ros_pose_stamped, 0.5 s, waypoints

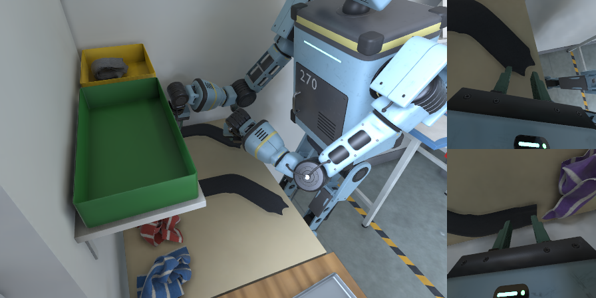R 514 -350 851, 10 -31 -94, 99 4 10, 41. L 276 -194 845, -25 -52 -82, -90 43 1, 40. Base. Camera 669 622 1553, -29 -71 -65, -93 36 1
right_pose: {position: {x: 0.5143, y: -0.3499, z: 0.8515}, orientation: {x: 0.690, y: 0.704, z: -0.077, w: 0.149}}
right_gripper: {position: 0.0405}
left_pose: {position: {x: 0.2756, y: -0.1943, z: 0.8448}, orientation: {x: 0.511, y: -0.805, z: 0.159, w: 0.257}}
left_gripper: {position: 0.0402}
base: {forward: 0.0000, left: 0.0000, turn_left: 0.000}

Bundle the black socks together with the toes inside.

right_pose: {position: {x: 0.5320, y: -0.3929, z: 0.8025}, orientation: {x: 0.702, y: 0.692, z: -0.122, w: 0.116}}
left_pose: {position: {x: 0.2653, y: -0.2427, z: 0.8058}, orientation: {x: 0.514, y: -0.803, z: 0.159, w: 0.256}}
base: {forward: 0.0000, left: -0.0001, turn_left: 0.000}
